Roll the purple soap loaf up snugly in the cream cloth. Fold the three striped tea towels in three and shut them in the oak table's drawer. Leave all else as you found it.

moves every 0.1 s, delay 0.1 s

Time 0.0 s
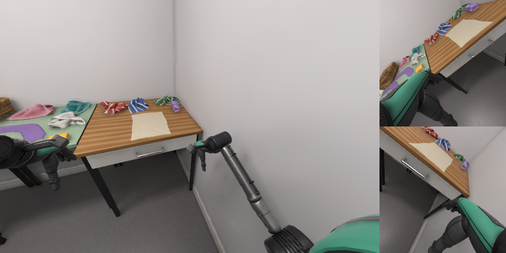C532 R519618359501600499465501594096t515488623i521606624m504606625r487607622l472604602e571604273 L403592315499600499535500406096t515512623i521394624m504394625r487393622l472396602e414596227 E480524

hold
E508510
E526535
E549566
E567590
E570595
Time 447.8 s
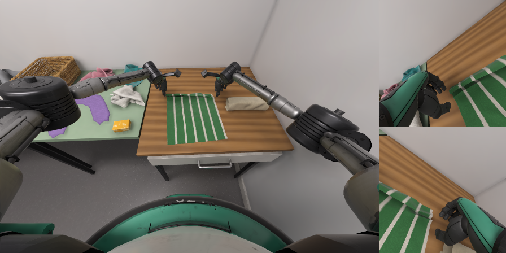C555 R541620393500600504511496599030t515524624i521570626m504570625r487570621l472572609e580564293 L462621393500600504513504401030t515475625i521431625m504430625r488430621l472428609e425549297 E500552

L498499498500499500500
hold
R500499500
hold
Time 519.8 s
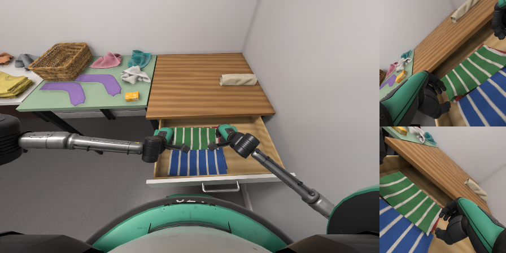C555 R539636324498599510486490599026t515526624i521567625m504567625r488568622l472570609e603589234 L478636318500600507495507400026t515474624i521432625m504432625r488432622l473430609e399556278 E500552

R501492504501499500500t500492500i500508500m500508500r500508500l500509500 L503496493t500509500i500491500m500491500r500491500l500491500
R501487506t500486500i500514500m500513500r500512500l501511500 L504494489t500514500i500486500m500486500r500488500l500487500e501498502
R502485507501499500500t500483500i500517500m500516500r500516500l501517500 L505493486t500517500i500483500m500483500r500486500l500483500
R502483509501499500500t500482500i500518500m500518500r500518500l501516498 L506493484t500518500i500482500m500482500r500484500l500484498
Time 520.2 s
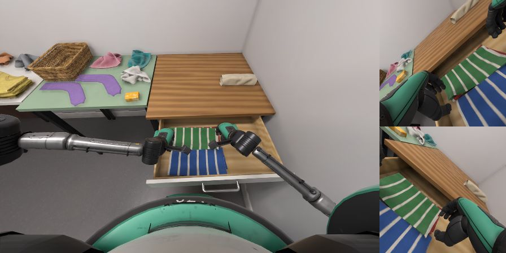C555 R539634326498599511486489598040t515519624i521575626m504575625r488575622l472577609e603589235 L479635316500600507495507400042t515482624i521424625m504424625r488424622l472422609e399555278 E500552

R502483509501499500500t500482500i500518500m500518500r500518500l500514497 L506494484499500500500t500519500i500482500m500482500r500480500l500486496
R502483509t500482499i500516500m500518500r500515499l500513494 L506497484t500518499i500486500m500483500r500484499l500487494
R502484508501500500500t500487499i500509500m500513500r500513499l499511495 L507499483498500500500r500488499
R502484509i500506499l499509496 L507500482497500500500i500495499m500494500r500493500l499493497
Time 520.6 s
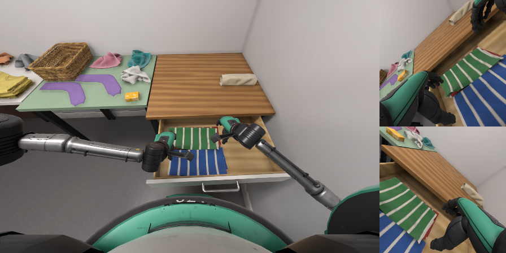C555 R540627329498599512485488598085t515497625i521598626m504597626r488597622l473594607e604588238 L481632309500600506495506400088t515504624i521402625m504402625r488402622l473405607e400556278 E500552

R503484509501500500500e503496510 L508499482497501500500i500497499l500498499
R503484509e504495510 L508500482r500498500l500499500
R502484508501500500500 L507501482498500501500
R502485508 L505503482e506505503
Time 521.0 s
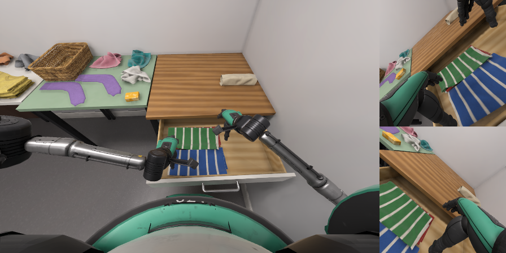C555 R541620333498599513485487598096t515490624i521604625m504604626r487605621l472603603e605586242 L485632302500600503494503400096t515510623i521397625m504396625r488395622l472397603e402559279 E500552

R502486508501500500500 L503504482499500500500
R502486508 L502505482499500500500
R502486507501500500500 L502505482
R502486507 L503505482499500500500
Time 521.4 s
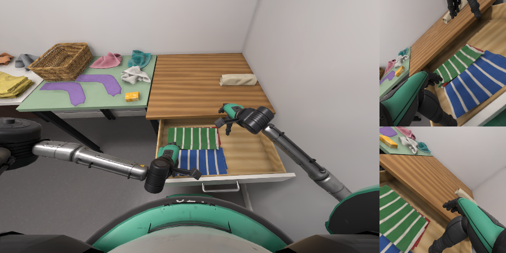C555 R541614337498599514485486598096t515490624i521604625m504604625r487605621l472603603e605586245 L486634295500600501495501400096t515510623i521396624m504396625r488395621l472398604e404562279 E500552

R503486507501500500500 L502506482499500500500
R503484507501500500500 L502511486
R502483507501500500500 L501514491e505507500
R501486505501500500500 L501513494e505505501
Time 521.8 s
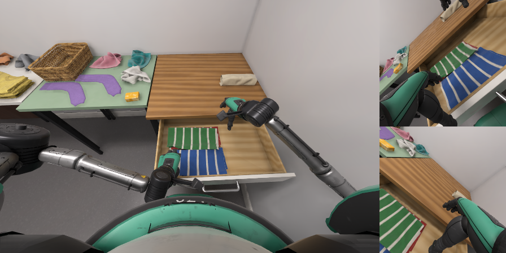C555 R542608340498599516485484598096t515490624i521604625m504604625r487605621l472603603e605585248 L487637288500600500495500400096t515510623i521396624m504396625r488395621l472398604e405566278 E500552

R501490504501500500500 L500509496
R501494502 L500505498
hold
hold
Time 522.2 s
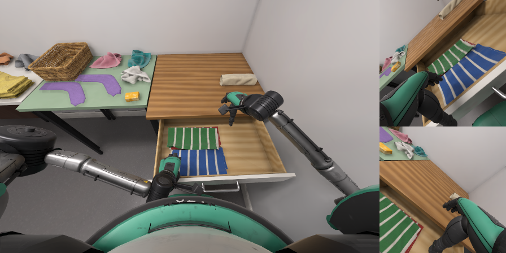C555 R543604341498599517485483597096t515490624i521604625m504604625r487605621l472603603e605584250 L488641286500600500495500400096t515510623i521396624m504396625r488395621l472398604e407567278 E500552

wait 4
L500505499
L500511499
L500515502502500500500
L500515507505500499500
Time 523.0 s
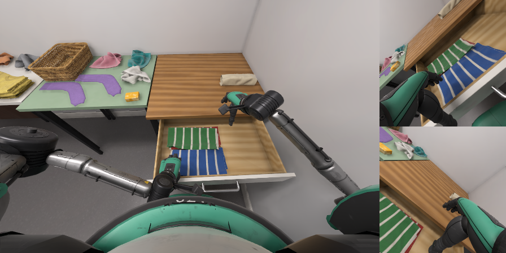C555 R543604341498599517485483597096t515490624i521604625m504604625r487605621l472603603e605584251 L488643286500600500495500400096t515510623i521396624m504396625r488395621l472398604e407568277 E500552

L500508514510500499500
L499499520513500499500e503500502
L498494525514499499500e502498504
L498493530515499499500t499492503e502498503
